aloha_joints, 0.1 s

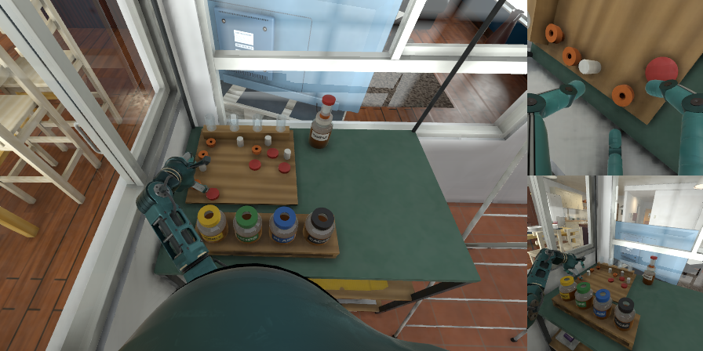R joints -30 18 90 -49 -58 -130, 594 158 78, 46 -12 -88, -85 20 -48, 85, tips 0 -50 152, 44 26 152, -44 25 152. Torso joints 657. Base. Head -8 55. Camera 101 -10 761, 57 -8 -82, -14 -99 0
[-0.522, 0.320, 1.569, -0.856, -1.017, -2.268, 0.58, 0.000, -0.050, 0.152, 0.044, 0.026, 0.152, -0.044, 0.025, 0.152, 0.657, 0.000, 0.000, 0.000, -0.140, 0.961]

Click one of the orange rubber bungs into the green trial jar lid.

[-0.498, 0.328, 1.470, -0.886, -0.927, -2.196, 0.46, 0.000, -0.040, 0.152, 0.036, 0.021, 0.152, -0.036, 0.020, 0.152, 0.657, 0.000, 0.000, 0.000, -0.137, 0.961]
